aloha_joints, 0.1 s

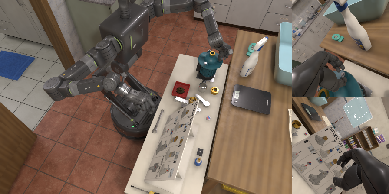R joints 110 106 -91 136 70 -51 9, 386 -392 1072, 43 -20 -88, 86 41 32, 35, tips 15 22 125, 24 72 126, 6 72 125, -10 40 66, -21 39 60. L joints 104 30 -106 85 69 -100 121, 562 230 977, 1 0 -100, -38 -93 0, 20, tips 15 -29 124, 24 -64 125, 6 -65 125, -10 -41 66, -22 -40 58. Torso joints 282. Base. Camera 708 -831 1976, -33 46 -82, 85 53 -4
[1.823, 0.521, -1.844, 1.492, 1.209, -1.754, 2.112, 0.21, 0.015, -0.029, 0.124, 0.024, -0.064, 0.125, 0.006, -0.065, 0.125, -0.010, -0.041, 0.066, -0.022, -0.040, 0.058, 1.922, 1.845, -1.588, 2.375, 1.217, -0.897, 0.157, 0.37, 0.015, 0.022, 0.125, 0.024, 0.072, 0.126, 0.006, 0.072, 0.125, -0.010, 0.040, 0.066, -0.021, 0.039, 0.060, 0.282, 0.000, 0.000, 0.000]

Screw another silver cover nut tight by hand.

[1.834, 0.322, -1.973, 1.127, 1.527, -1.897, 2.491, 0.21, 0.015, -0.029, 0.124, 0.024, -0.065, 0.125, 0.006, -0.064, 0.125, -0.010, -0.040, 0.065, -0.021, -0.040, 0.059, 1.917, 1.846, -1.597, 2.375, 1.208, -0.887, 0.160, 0.37, 0.015, 0.021, 0.125, 0.024, 0.072, 0.126, 0.006, 0.071, 0.125, -0.010, 0.040, 0.066, -0.021, 0.039, 0.060, 0.284, 0.000, 0.000, 0.000]
